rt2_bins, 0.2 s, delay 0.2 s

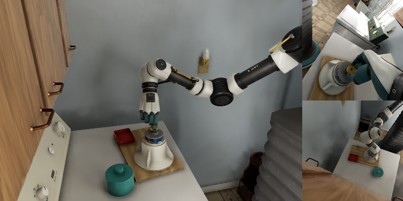R 479 -339 167, 0 -1 -100, 23 97 -1, 13, tips 15 28 124, 15 66 125, 6 45 63, -10 42 56, -22 42 51. Base. Camera 693 428 634, -23 -88 -40, -97 26 0

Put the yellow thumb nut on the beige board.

0 128 128 129 128 128 128 255 128 128 128 128 128 128 128 128 128 128 128 128 128 128 128 128 128 128
